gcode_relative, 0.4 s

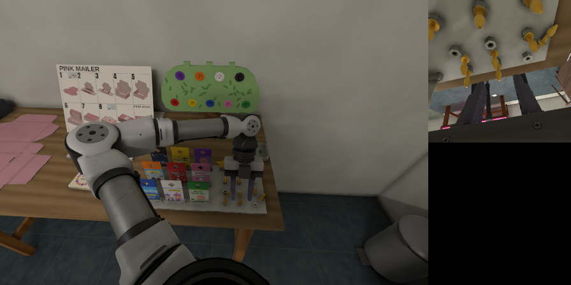R 556 -74 821, -50 1 -86, -2 -100 0, 41. Base. Camera 252 2 1342, 72 2 -69, 3 -100 0

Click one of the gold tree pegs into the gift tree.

G91 G1 X-0.4 Y-0.3 Z-15.1 A0.0 B0.0 C0.0 S28.5
